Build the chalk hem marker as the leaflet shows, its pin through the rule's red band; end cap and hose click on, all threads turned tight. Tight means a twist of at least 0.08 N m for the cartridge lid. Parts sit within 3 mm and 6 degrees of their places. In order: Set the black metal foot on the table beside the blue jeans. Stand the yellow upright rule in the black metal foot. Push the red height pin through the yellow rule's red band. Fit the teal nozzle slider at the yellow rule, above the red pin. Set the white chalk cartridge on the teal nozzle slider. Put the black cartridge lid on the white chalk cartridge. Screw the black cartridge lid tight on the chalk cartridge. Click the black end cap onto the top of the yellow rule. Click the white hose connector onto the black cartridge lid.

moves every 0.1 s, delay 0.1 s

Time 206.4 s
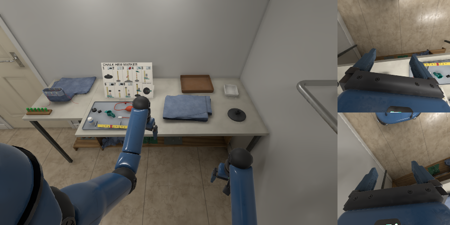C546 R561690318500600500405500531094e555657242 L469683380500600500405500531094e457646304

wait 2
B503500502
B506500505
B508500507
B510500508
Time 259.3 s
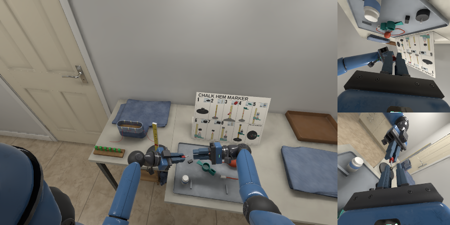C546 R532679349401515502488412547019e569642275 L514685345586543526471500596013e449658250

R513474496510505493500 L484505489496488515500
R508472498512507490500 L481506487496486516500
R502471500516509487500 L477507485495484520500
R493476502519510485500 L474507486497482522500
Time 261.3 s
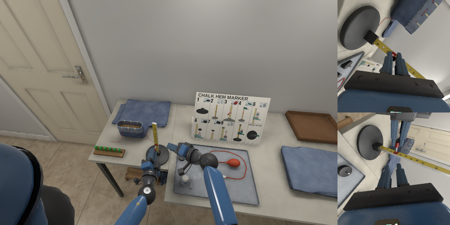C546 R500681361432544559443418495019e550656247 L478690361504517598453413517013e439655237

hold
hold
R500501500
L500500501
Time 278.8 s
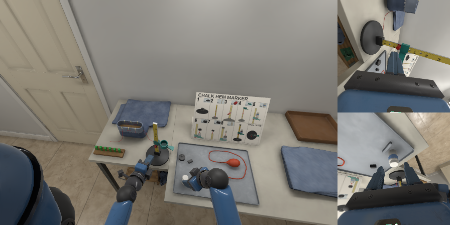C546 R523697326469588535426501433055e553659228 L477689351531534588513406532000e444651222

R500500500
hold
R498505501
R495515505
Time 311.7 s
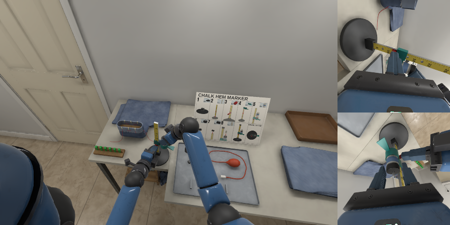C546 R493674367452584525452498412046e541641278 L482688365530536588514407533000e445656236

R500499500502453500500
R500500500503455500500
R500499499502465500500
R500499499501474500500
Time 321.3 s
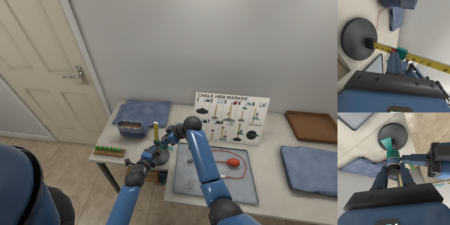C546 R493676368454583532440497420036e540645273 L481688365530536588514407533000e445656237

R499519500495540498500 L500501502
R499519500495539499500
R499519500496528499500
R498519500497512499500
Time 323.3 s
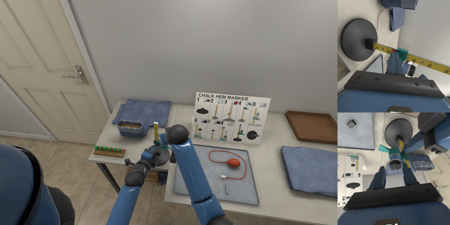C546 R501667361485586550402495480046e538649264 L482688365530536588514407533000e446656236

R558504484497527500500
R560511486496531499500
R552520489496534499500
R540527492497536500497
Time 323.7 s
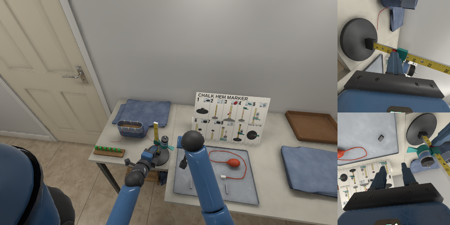C546 R525672355508588547403495526043e543652258 L482688365530536588514407533000e445656236

R525535495497536499500
R512541498497535499500
R497547503497533500500
R486549506497531500500
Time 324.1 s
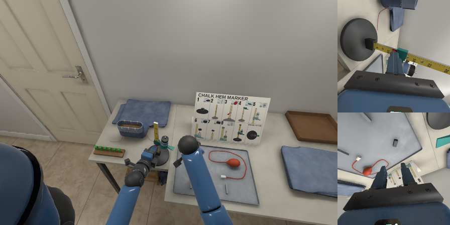C546 R531690354530590532430498572040e540650261 L482688365530536588514407533000e445656236

R484541506498526500500
R487531505498519500497
R492517501499510500497
R497504499500503501497
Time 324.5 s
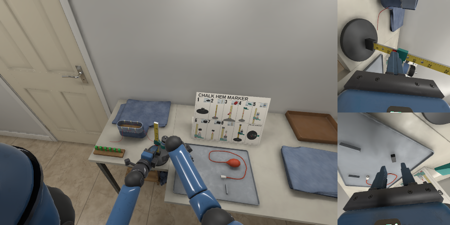C546 R526704356539590519455500589040e534644271 L482689364530536588514407534000e446655235

R500500499500500501497
hold
hold
hold
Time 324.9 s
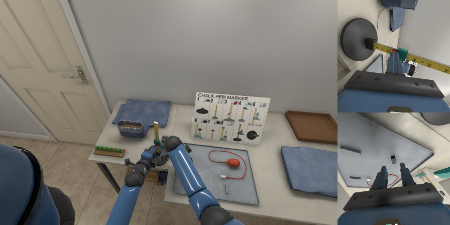C546 R526704356538591519455500589037e534644272 L482688365530536588514407533000e445656236

R504511502
R508521504500499500491
R510522505
R509519505500500500495
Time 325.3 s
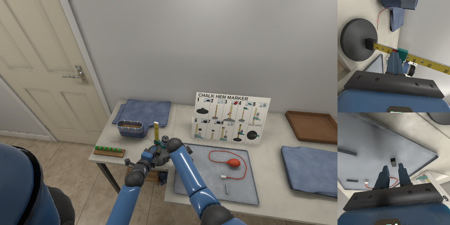C546 R529711358538591519454500589028e535643273 L482688365530536588514407533000e446656236

R507516503
R505512502
R502506501
hold
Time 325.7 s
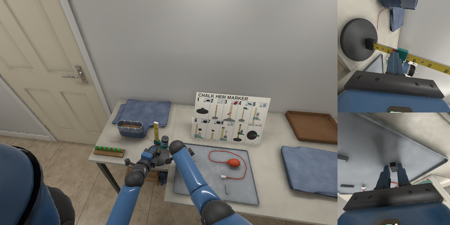C546 R531717359538591519454500589023e535641275 L482689365530536588514407533000e446656236

hold
R500499500500500500477
hold
hold
hold
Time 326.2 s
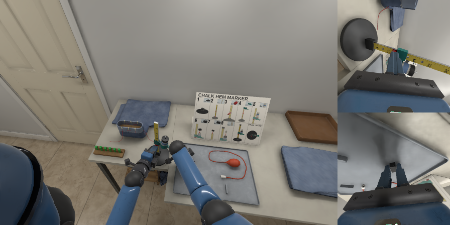C546 R531717359538591519454500589014e535641275 L482688365530536588514407533000e445656236

hold
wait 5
R500486500
R500472500
R500462500500499500500
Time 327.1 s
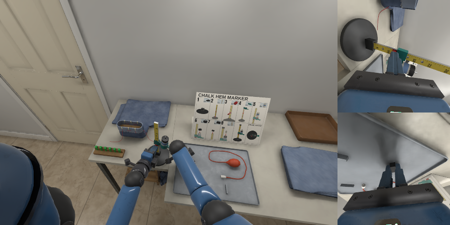C546 R531712359538591519454500589014e536643274 L482689364530536588514407534000e446656236

R498457500499497501500
R491456504496489503500
R483459509493479504500
R477464512491472506500
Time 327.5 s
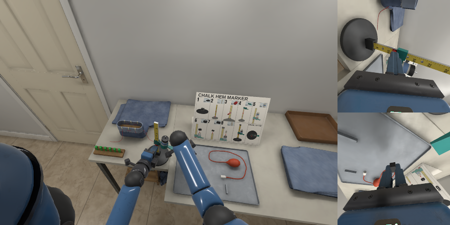C546 R528694360532592521443502582014e536643274 L482688365530536588514407533000e445656236

R474469512491469507500
R475470511493469507500
R476469510494468506500
R477468509496467506500
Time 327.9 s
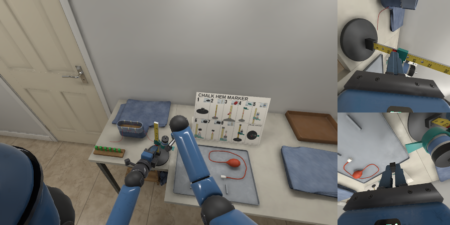C546 R517679365513597520412502547014e535637280 L482689364530536588514407533000e446656236

R478468508498467506500
R478467507499467506500
R479466505500468506500
R480465504502468506500
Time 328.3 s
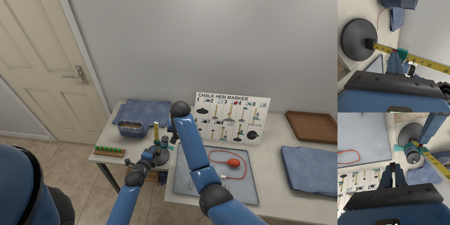C546 R507665369494598519400494497014e534632287 L482688365530536588514407533000e445656236

R481465504504467505500
R483465502505467505500
R484464501505467505500
R484464500507468504500
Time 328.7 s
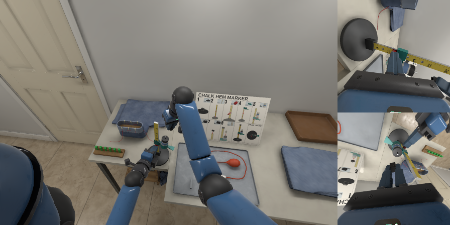C546 R499649370477596517415489448014e533626292 L482688365530536588514407533000e446656236

R485464499508468504500
R486465498509468505500
R486470498509470505500
R481492500507476503500
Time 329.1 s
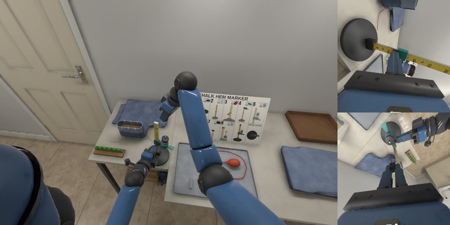C546 R492633370462592514451493413014e533621296 L482689365530536588514407533000e446656236

R477516502505484502500
R481526503503492501500
R490525502
R496515501
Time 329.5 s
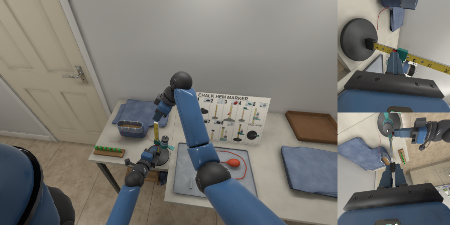C546 R484639371458590511470498404014e531622295 L482689365530536588514407533000e446656236

hold
hold
hold
R500500500500500501500
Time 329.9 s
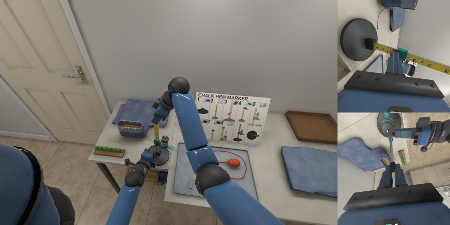C546 R483642371458590512470498405014e531622295 L482688365530536588514407533000e445656236

R500502500
R501503500
R501503500
R500504500
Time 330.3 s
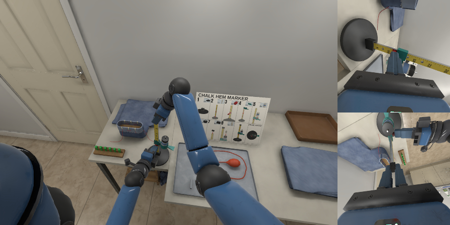C546 R483643371457589512470498405014e531623294 L482689365530536588514407533000e446656236

R500504499
R500504499
R500504500
R500503500
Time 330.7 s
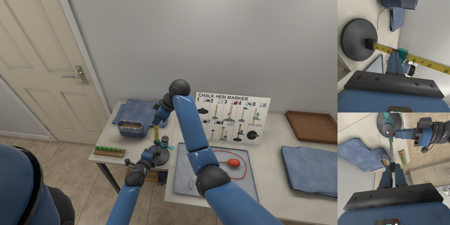C546 R483645371457589512470498405014e531623294 L482688365530536588514407533000e446656236

hold
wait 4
R500499499
hold
hold
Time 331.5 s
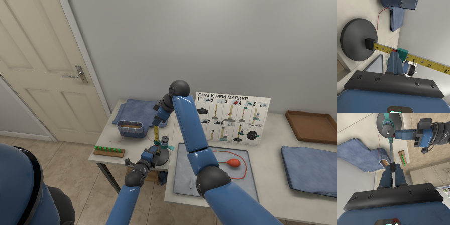C546 R483645371457589512470498405014e531624294 L482689365530536588514407533000e446656236

hold
R500505500
R500511500
R501515499
R501519498
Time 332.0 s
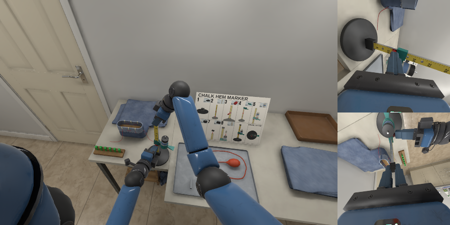C546 R483646371456589513470499405014e532624294 L482688365530536588514407533000e445656237

R500524499
R500528500
R500529500
R500528501
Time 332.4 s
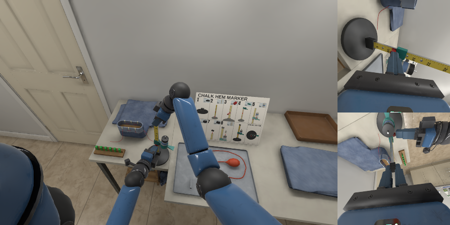C545 R483646373455588514470500405014e532625295 L482688366530536588514407533000e445656238

R501522501497501498500
R501514501
R501507501
R501500500
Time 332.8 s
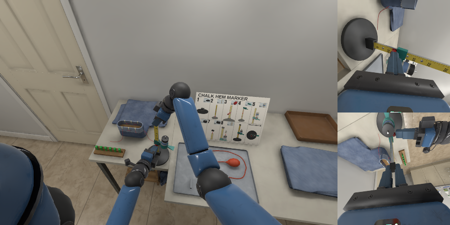C546 R483646371456589513470499405014e532624294 L482688365530536588514407533000e446656237

R501497500
R500494500
hold
hold
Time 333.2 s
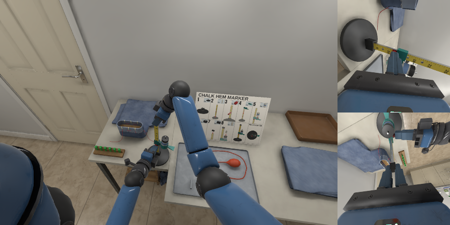C546 R483645371457589512470498405014e531623293 L482688364530536588514407533000e446655235

R501498499
hold
hold
R500501500
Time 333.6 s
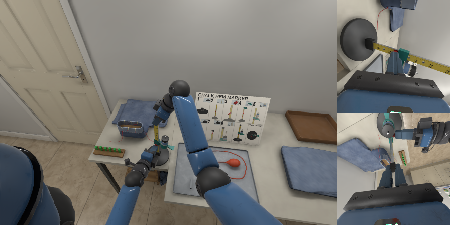C546 R483645371457589513469499405014e531624294 L482688364530536588514407533000e445655236

R500503499500500500514
hold
hold
hold
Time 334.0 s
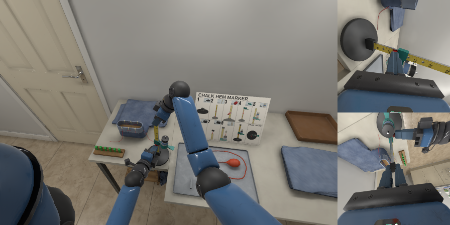C546 R483645371457589513469499405014e531624293 L482688365530536588514407533000e446656236

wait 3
R500500500
hold
hold
R506485498 L496495489
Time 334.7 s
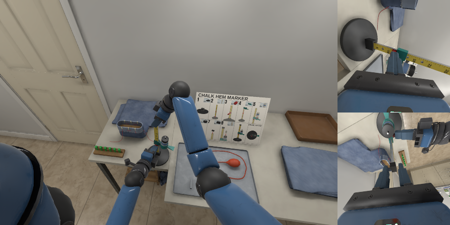C546 R483645371457589512469498405028e531624293 L482688365530536588514407533000e446656236

R512469497 L493491478499499498510
R514459497498503500500 L493493479497495491507
R516462498496508500500 L495497486494492483509
R525488501492517501500 L498501495491490478500
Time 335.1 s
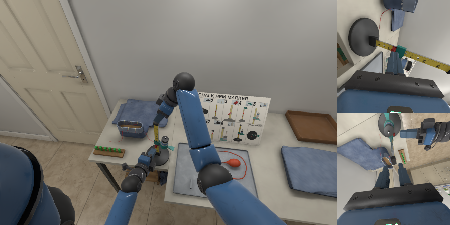C546 R488631370457589513466497406028e533620297 L479686357529536588503407537010e444653228

R535518504489525501503 L500504501490488474500
R540532504487529501500 L501506504489487473504
R541533503487530502500 L501506503489487473508
R540533500487530502500 L501504502490488473500
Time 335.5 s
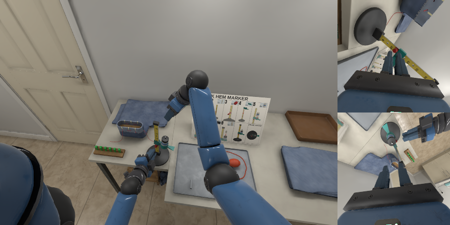C546 R504639371461591513433481428031e541626294 L479688357528539588460422548016e444653229

R539532498487530501500 L501504502490488474504
R539531495488530501500 L500505502489487474500
R539531494488530501500 L501506502489487473504
R539532493488530501500 L501505503489487473500
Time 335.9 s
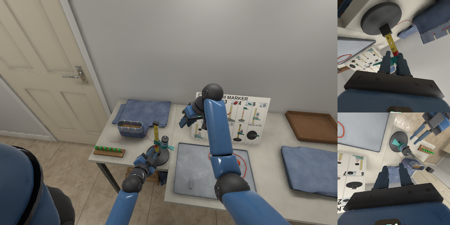C546 R522653370464593513409469471031e549633289 L479690358528542586425453547024e444654231

R538531491488530501503 L501504503490488474503
R537531488488530502500 L501504502491489477500
R536530487489530502500 L501503501492491481500
R535529485489530501500 L500502500496495489500
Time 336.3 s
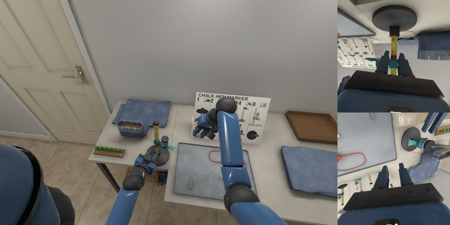C546 R538667365467594511408466521034e556639282 L480692359529544585407492536027e445655232

R534529483489530501500
R533529481489530501500
R533528480489530501500 L500499500
R532528479489530501500
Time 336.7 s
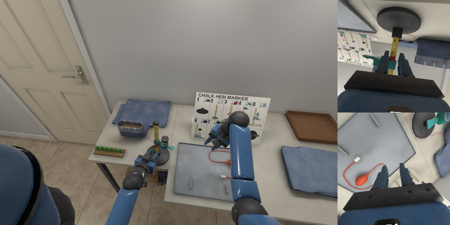C546 R554681357470595510430472565034e561644274 L480692360529544585406499533027e445655233

R530527477489531501503
R529527475489531501500
R527526474489530501504
R525525473490530501500
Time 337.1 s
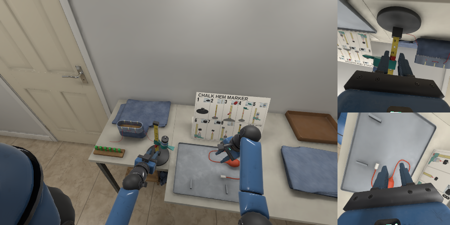C546 R567693347472596507469484594034e564649265 L480692360529544585406498533027e445655233

R523524474490528501500
R520520478491524501500
R515515484494518500500
R508509491497509500500
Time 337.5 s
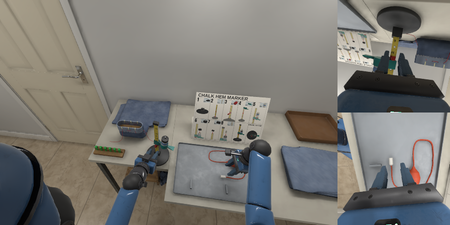C546 R577703336473596504509498600038e565652258 L480692360529544585406498533027e445655233

R502502497499503500500
hold
hold
R494510502500499500497
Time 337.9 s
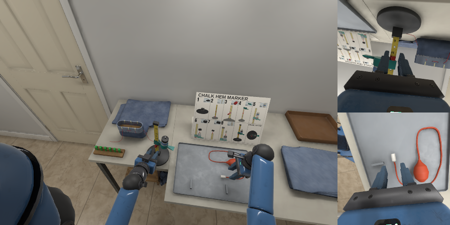C546 R578704335473596504515500599038e566652257 L480692360529544585406498533027e445655233

R489520503500498500500
R489523502
R492522502500500500488 L500500500
R494519501
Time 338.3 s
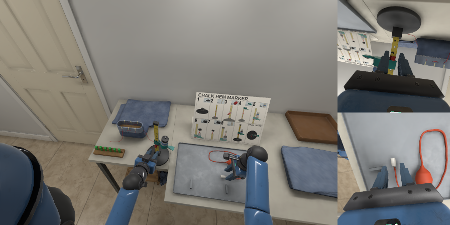C546 R574712336473596503513500599028e564652258 L480692360529544585406498533027e445655233

R496513500
R498507500
hold
R500499500
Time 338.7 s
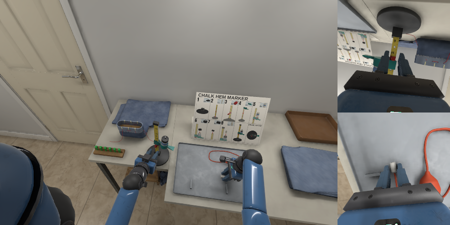C546 R573717336473596504513500599023e564652258 L480692360529544585406498533027e445655233

R500499499500500500478
hold
hold
hold
hold
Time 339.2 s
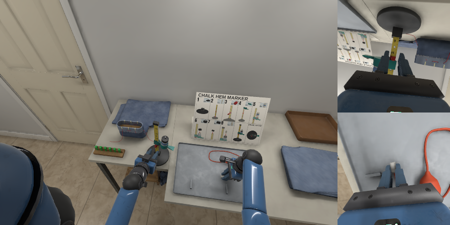C546 R573717336473596503513500599014e564652258 L480692360529544585406498533027e445655233

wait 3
R499486501500499499500 L502499507
R498472501501498499500 L504499513500501500495
R492467504505496496500 L505499514
R484466507508492493500 L504499511
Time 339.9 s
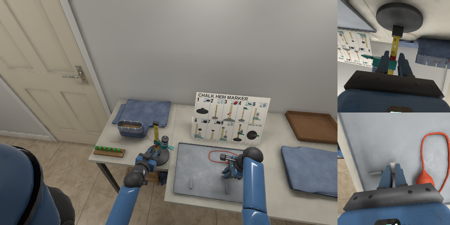C546 R572709336475597505511498599014e562653256 L481692363530544585406498534027e446656237

R476460510512487489500 L502499506
R471456513515484486500 L500499501500500500495
R467454514517482485500
R465453515518481485500 L500499500500500500495
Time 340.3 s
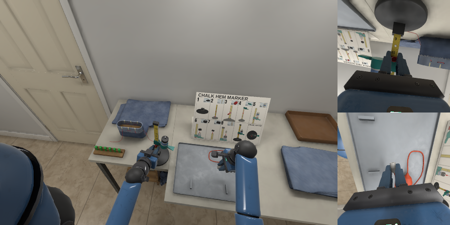C546 R561691341490597521488478597014e556655252 L482692366530544585406498534018e446656239

R464455517518481484500
R463459518519480483500 L500500500500500500496
R461464518520479483500
R460468517520479483500 L500500500500500500496
